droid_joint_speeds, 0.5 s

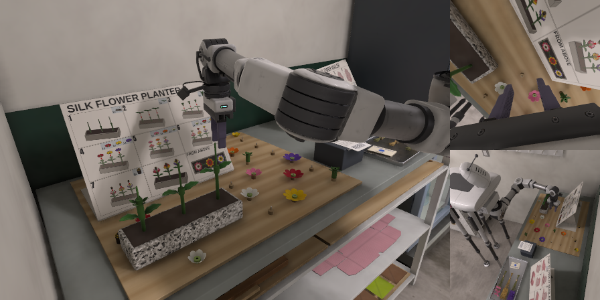R joints -81 105 82 96 75 96 90, 683 266 154, 0 0 -100, 96 -30 0, 44. Torso joints 615. Base. Camera 73 671 443, 75 -52 -40, -58 -81 -4

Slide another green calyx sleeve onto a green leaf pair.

[0.39, -0.04, 0.12, 0.09, 0.05, -0.13, -0.44, 0.60, 0.000, 0.000, 0.000, 0.000]
